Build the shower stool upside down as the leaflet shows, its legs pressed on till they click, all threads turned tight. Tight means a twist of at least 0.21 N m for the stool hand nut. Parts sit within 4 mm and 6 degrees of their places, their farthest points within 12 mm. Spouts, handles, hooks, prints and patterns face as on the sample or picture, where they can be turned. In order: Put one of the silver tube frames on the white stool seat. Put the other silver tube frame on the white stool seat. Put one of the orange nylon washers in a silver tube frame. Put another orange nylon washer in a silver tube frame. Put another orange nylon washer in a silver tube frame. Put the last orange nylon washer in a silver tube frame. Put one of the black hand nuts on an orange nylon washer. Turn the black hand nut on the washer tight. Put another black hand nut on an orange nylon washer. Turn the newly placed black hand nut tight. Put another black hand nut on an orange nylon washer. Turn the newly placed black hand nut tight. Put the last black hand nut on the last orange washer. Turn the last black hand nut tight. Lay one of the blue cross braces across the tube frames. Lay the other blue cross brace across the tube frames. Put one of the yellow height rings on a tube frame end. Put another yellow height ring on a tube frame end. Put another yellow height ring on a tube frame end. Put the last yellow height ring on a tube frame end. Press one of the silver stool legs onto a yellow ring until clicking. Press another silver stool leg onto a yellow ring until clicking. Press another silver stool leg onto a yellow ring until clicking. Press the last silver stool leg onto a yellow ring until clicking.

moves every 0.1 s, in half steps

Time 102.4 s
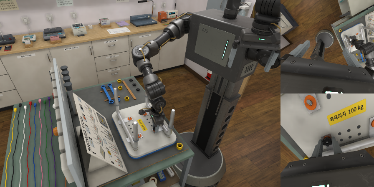C537 R519707431500600500477500597030e499614482 L594583394500600500404500529110e651518363

R500500500500540500500e500488494
R500500500500544500500
R500500500500570500500e500500500
R500500500500594500500e501504499
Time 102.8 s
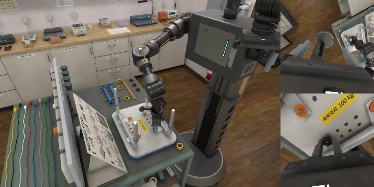C537 R519707431500600500511500599030e499613482 L594583394500600500404500529110e651518363

R501500499500586500500
R501500499500562500500e501500499
R501500499500546500500e500492497
R501500499500540500500
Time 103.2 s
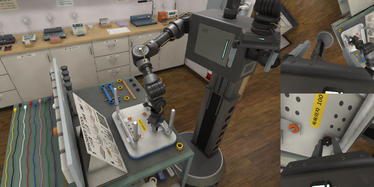C537 R519707431500600500556500583030e499613482 L594583394500600500404500529110e651518363

R501500499500540500500
R501500499500544500500e500504503
R501500499500570500500e500498500
R501500499500598500500e500494497
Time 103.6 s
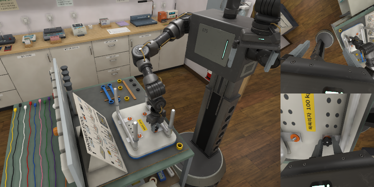C537 R519707431500600500580500559030e499613482 L594583394500600500404500529110e651518363

R501500499500616500500e501500499
R501500499500614500500e501496496
R501500499500590500500
R500500500500562500500
